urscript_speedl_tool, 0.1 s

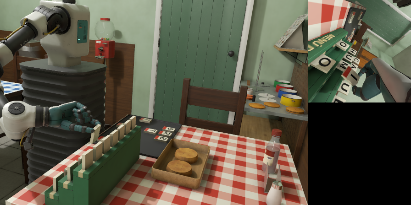R -165 330 784, 95 12 -27, 28 -3 96, 19, tips 17 23 124, 15 68 125, 7 45 62, -11 43 56, -22 42 51. Base. Camera 498, 2 29 96, 100 -7 0

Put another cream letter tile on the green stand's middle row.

speedl(in_tool([0.036, -0.025, 0.056, 0.07, -0.04, 0.00]), a=5)
rq_move(245)
set_thumb([-0.007, -0.050, 0.016])
set_index([-0.007, 0.049, 0.019])
set_middle([0.000, 0.000, 0.000])
set_ring([0.000, 0.000, 0.000])
set_little([0.000, 0.000, 0.000])
set_base([0.000, 0.000, 0.00])
